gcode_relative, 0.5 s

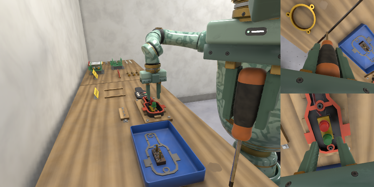R 437 -165 94, -1 1 -100, -100 -2 1, 35. L 445 338 263, -1 0 -100, 53 -85 0, 29. Base. Camera 620 505 375, -17 -92 -35, -98 20 -5

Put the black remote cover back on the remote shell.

T1 G91 G1 X0.0 Y0.1 Z0.0
T2 G91 G1 X0.1 Y0.0 Z0.0 A0.0 B0.0 C0.0 S0.0
M100 (base) 1.7 -75.6 0.1
